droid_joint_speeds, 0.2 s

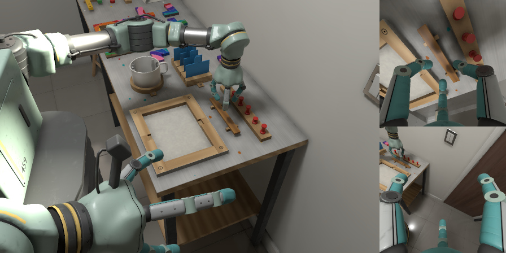R joints 69 69 -14 144 -125 103 -67, 405 -254 396, 79 39 -48, 36 -92 -16, 142, tips 0 -82 147, 71 41 147, -71 41 147. L joints 79 32 -71 59 -144 118 -1, 629 290 80, 0 0 -100, 97 24 0, 47, tips 0 32 147, 27 -16 146, -27 -16 146. Torso joints 347. Base. Camera 377 -488 790, 11 69 -72, 99 -16 1

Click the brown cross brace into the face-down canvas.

[0.00, 0.00, 0.00, 0.00, 0.00, 0.00, 0.00, 0.00, 0.000, 0.000, 0.000, 0.000, 0.000, 0.000, 0.000, 0.000, 0.000, -0.19, 0.02, 0.06, 0.13, -0.05, -0.16, 0.20, 0.67, 0.000, 0.000, 0.000, 0.000, 0.000, 0.000, 0.000, 0.000, 0.000, 0.000, 0.000, 0.000, 0.00]
